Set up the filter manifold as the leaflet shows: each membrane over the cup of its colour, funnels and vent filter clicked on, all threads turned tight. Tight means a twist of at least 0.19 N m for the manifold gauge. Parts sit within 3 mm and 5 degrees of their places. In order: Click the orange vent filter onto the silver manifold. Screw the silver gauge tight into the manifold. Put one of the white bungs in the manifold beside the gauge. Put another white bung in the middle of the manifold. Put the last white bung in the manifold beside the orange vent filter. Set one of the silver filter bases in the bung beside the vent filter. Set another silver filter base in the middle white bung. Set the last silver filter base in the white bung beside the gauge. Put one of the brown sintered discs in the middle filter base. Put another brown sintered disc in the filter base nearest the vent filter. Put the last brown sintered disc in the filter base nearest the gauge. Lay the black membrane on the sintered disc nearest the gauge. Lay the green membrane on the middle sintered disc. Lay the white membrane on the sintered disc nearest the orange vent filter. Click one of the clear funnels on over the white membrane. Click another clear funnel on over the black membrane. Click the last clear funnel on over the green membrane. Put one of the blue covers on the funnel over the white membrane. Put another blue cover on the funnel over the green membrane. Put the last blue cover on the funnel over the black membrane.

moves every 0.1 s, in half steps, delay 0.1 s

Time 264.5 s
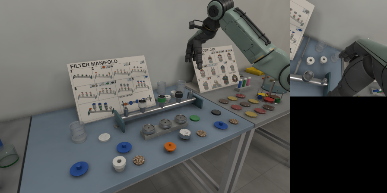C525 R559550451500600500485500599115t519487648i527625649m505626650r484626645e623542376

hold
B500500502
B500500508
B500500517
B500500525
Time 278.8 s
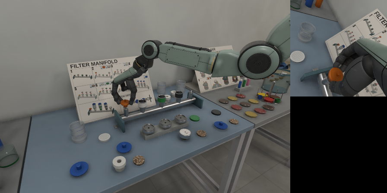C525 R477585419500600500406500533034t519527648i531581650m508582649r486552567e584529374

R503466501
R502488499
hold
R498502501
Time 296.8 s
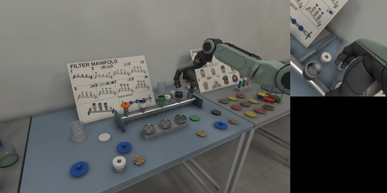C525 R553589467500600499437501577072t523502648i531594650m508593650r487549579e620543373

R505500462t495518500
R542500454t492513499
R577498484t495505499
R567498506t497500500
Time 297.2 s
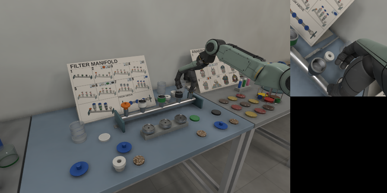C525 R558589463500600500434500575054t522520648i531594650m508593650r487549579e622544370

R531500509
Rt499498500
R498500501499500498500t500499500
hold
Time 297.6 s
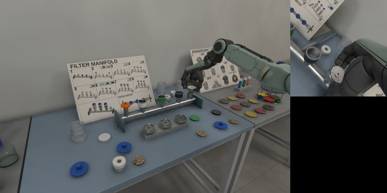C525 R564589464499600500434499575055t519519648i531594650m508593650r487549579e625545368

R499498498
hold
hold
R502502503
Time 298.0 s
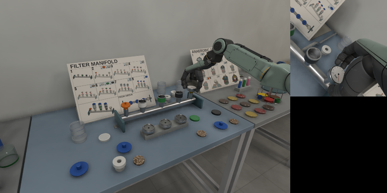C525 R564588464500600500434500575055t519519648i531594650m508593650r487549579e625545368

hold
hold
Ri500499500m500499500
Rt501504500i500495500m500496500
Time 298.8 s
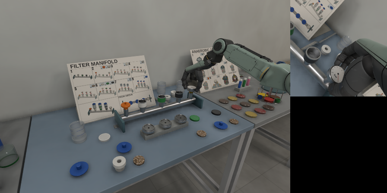C525 R565589464500600500434500575047t519522649i531588650m508588650r487549579e625545368

Ri500498500m500495500
R500500500t500502500i500498500m500499500
Rt501514498i499493498m500495498r500500498
Rt502526495i499487497m500490496r500500496
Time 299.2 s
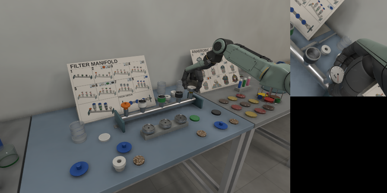C525 R564589464500600500434500575045t519521649i531586650m508585650r487549579e625545368

Rt503531493i498484496m499486495
R500498500500514500500t503529493r500500497
R500498500500534500500t503530493i498482496m499485495r500500497
R500498500500546500500r500500497
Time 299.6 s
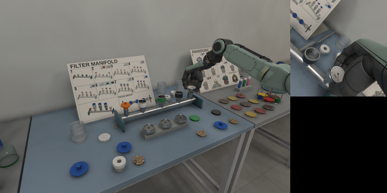C525 R564589464500600500440500580041t519524648i531585650m507583649r487549575e625545368

R500498500500546500500t503530492r500501497
R500500500502544499500t503531492r500501497
R500500500502544499500
R499498498500542500500t504528493i498485496m500488496r500501497
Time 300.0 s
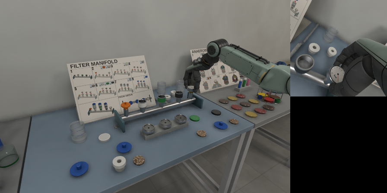C525 R565589464500600500471500596041t518523648i531584650m507583649r487550571e624545365

R498500501500540500500t505523495i498487497m500490497r500501497
R498498501500538500500t506524495m500489497
R500498500500536500500t508528494i498486496m500488496r500501499
R500500500500534500500t508531493i497484496m500486495
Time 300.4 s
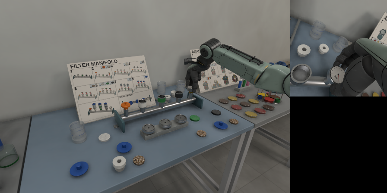C525 R564589464499600500500500600041t515523648i532583650m508583650r487551568e621545366

R500498500499534498500t509532492
R498498501499534498500t510531492
R498498501500532500500m499485495
R500498500500522500500t512532492
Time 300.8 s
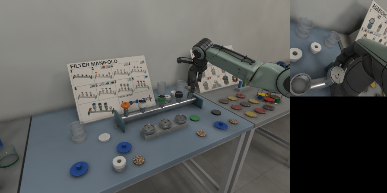C525 R564589464500600500525500597040t513523648i532582650m508583650r487551568e617543368

hold
Rt516532492
hold
Rt518532492
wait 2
R499498498t519532492
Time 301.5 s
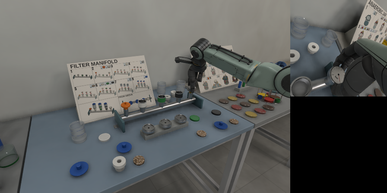C525 R565589464500600500530500595040t513523648i532582650m508583650r487551568e616543369

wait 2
Rt513521496i497489497m500490497
Rt503505500i499497500m500498500
Rt500499500i500501500m500501500
hold
R499498498t501500500i500501500m500501500
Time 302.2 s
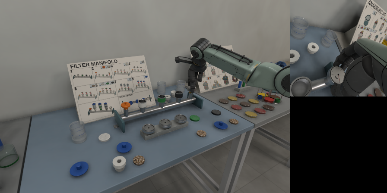C525 R564588464500600500531500595043t512522648i532584651m508585650r487551568e616543369

R499494498t501500500
R499482498t500497500i500503500m500503500
R499468503t503494500i499509499m500507499r500498504
R488464514500492500500t504493500i499512499m500511499r500497507
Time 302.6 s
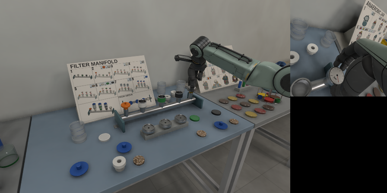C525 R564586464500600500531500595048t513520648i532587651m508588650r487551568e615543370

R471466529500484500500t505495500r500497508
R455482549500478500500t503499500i500504500m500504500r500499507
R448500564500474500500t502500500r500500505
R451512574500472500500t501501500
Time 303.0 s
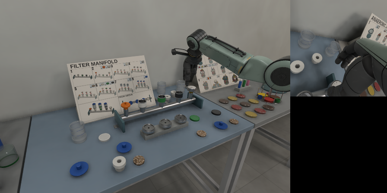C525 R557580472500600500519500598063t518515648i531597650m508597650r487548577e611540375

R458520574500470500500
R470526570501472502500r500500501
R476530561501476502500
R486528546501482502500
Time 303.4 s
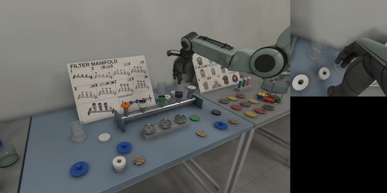C525 R549585488501600499497501600062t519515648i531597650m508597650r487548579e605534388

R491524531503488501500
R496514516504494502500
hold
hold
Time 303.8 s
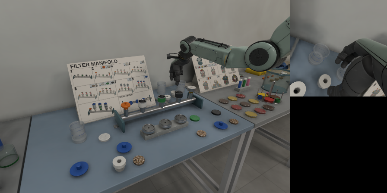C525 R547589494500600500489500599062t519515648i531597650m508597650r487548580e603530394

R502500499500500500500
R500502500
hold
R500504500t501502500i500498500m500498500
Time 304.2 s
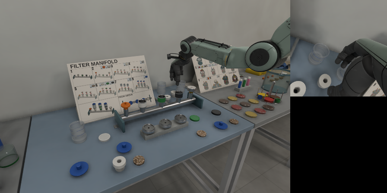C525 R547589494500600500489500599062t519515648i531597650m508597650r487548580e603530393

R498528501i499499500m500499500
R499554503t501509500i499496500m500496500r500500499
R499568503t500501500i500499500m500499500r500500501
R500568500t500505500i500497500m500497500r500500499
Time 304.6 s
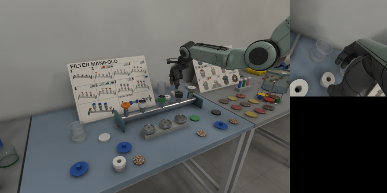C525 R547597494500600500489500599055t520520648i530595650m508594650r487548579e603529394

R500556500t500498500i500499500m500499500r500500501
R500538500
R501518497
hold
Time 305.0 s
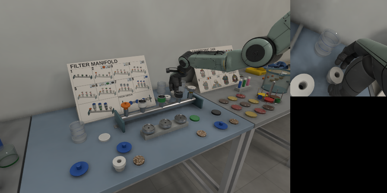C525 R547608494500600500490500599054t520520648i531593650m508593650r487548580e601527396

R500500500
hold
Rt500501500i500498500m500499500
Rt500504500i500495500m500495500
R501498502i500495500
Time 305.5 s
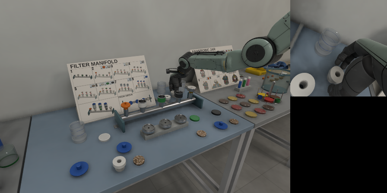C525 R547609494500600500489500599053t520519648i530592650m508592650r487548580e601528396

Rt500504500i500495500m500495500
Rt500504500i500495500m500495500
Ri500495500m500495500
Rt500503500i500495500m500495500
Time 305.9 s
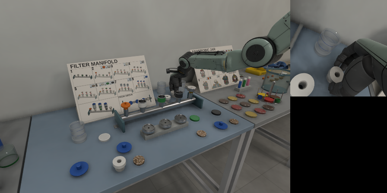C525 R547608494500600500490500599042t520524648i530586650m508585650r487548580e601527397

Rt500503500i500495500m500495500
Rt500499500i500499500m500499500
Rt500510499i500495499m500496499r500500498
Rt501522495i499491497m500492496r500500496
Rt502530492i498486496m500488495
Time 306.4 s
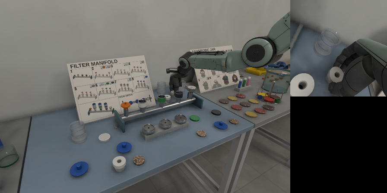C525 R547608494500600500489500599038t520525649i531582650m508582650r487548580e601527396

R500496500t503528492m499488495r500500496
R500482500500498500500t503528492i498485496m499486495r500500497
R500464496r500500497
R500446488500496500500i498484496r500500497
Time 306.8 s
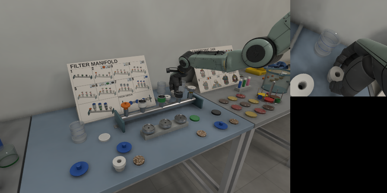C525 R547607495500600500489500599034t519528648i531582650m507582649r487548575e602528396

R500432477500492500500
R499424463500490500500t504528492r500501497
R499426452499488498500
R499432440497484499500m500487496r500501497
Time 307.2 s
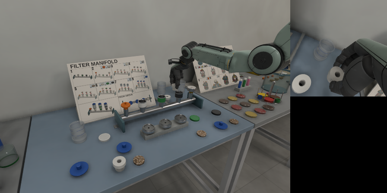C525 R547593490500600501484499599034t519528648i531581650m507581649r487549571e606533389

R499440428497482499500
R499454417499480498500r500501498
R497468410498480501500
R499480414498482501500
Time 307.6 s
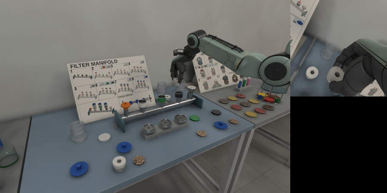C525 R546579474500600501471499596034t520528648i531582650m508581650r487550568e611539379

R497486422497484499500r500502499
R498490438497486499500
R498492454497490499500
R501496474
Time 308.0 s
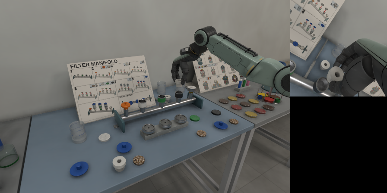C525 R546576459500600501461499592034t520528648i531582650m508581650r487552567e616543369

R499498491
hold
hold
hold
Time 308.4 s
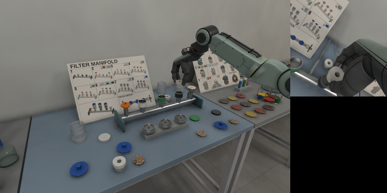C525 R546575454500600500458500591034t520528648i531582650m508581650r487552567e617544367

hold
R502518499t504534489i498482494m500484494
R501538497t505542485i497478493m500480492
R499544498t505543484i497477493
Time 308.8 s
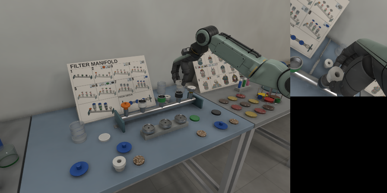C525 R546576454500600499458501591034t520528648i531581650m508581649r487552567e617544367

R500538500t506544483i497476492m499478491
R500534500
R502534499
R502542499
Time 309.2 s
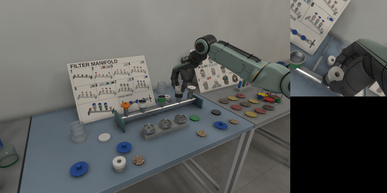C525 R546584454500600500458500591033t519528648i532581650m508580649r487552567e618544366

R501548497
R501544497
R501538497
R502538496
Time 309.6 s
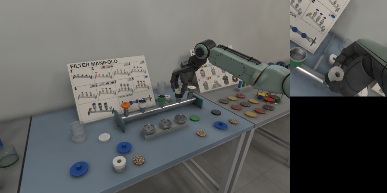C525 R545588454499600501458499591033t520527648i532580649m508579649r487552567e619544365

hold
hold
R502526496t502524494i498489497m500490497
R502516496t500501500i500500501m500500501
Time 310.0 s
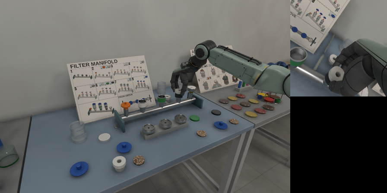C525 R545589454499600501458499591032t520527648i532579649m508579648r487552567e619544365

R502506496t500499500i500501500
R502498496499498498500m500501500
R502494496t500500499i500500499
Rt500499500i499500500m500501500
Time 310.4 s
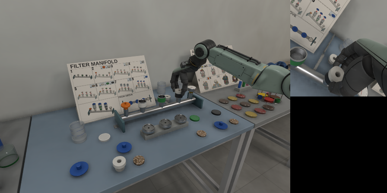C525 R546588454500600500458500591037t520525649i532582650m508581649r487552567e619545365

R501494497t500496500i499503500m500504500r500500501
R499492498t499494500i499508500m500509500r500498505
R500480500t499494500i499511499m501512499r500498506
R499470503t500497500i499508500m501508500r500499506
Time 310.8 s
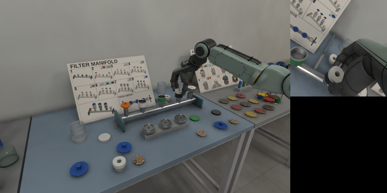C525 R546587454500600500457500590045t520522648i532586650m508587649r487552569e619545365

R494466520500502500500i499503500m500502500r500499506
R490468541m500499501r500499506
R489472563r500498505
R486480574500498500500
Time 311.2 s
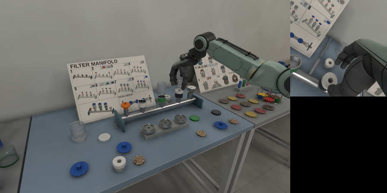C525 R545580458500600500458500591055t520519648i530594650m508593649r487549577e616543369

R476498568500494500500
R469520556500492500500
R466538540500494500500
R467546527
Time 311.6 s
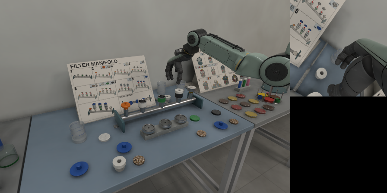C525 R540580473500600499455501589055t520519648i530594650m508593650r487548580e609538381

R473544517503498501500
R480532510
R490518503
hold
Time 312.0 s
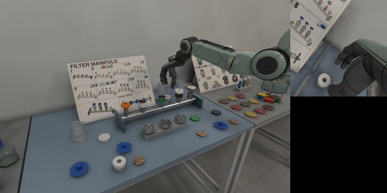C525 R534589478501600499453501588055t520519648i530594650m508593650r487548580e605535386

hold
hold
hold
hold
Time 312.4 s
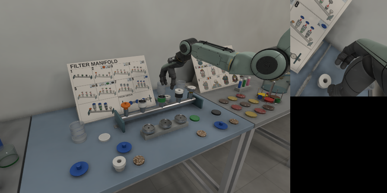C525 R534589478500600500453500588055t520519648i530594650m508593650r487548580e605535386

R498502501
hold
hold
hold
R500528500
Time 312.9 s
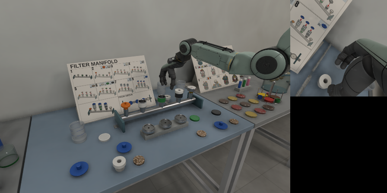C525 R533590478500600500453500588055t520519648i530594650m508593650r487548580e605534386

R500556500
R502568499
R500564500
R500554500
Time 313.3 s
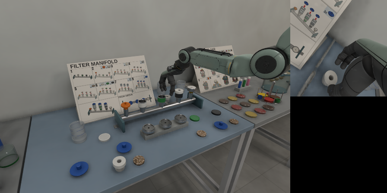C525 R533601478501600500453500588055t520519648i530594650m508593650r487548580e604534386

R500538500
R502518499
hold
hold
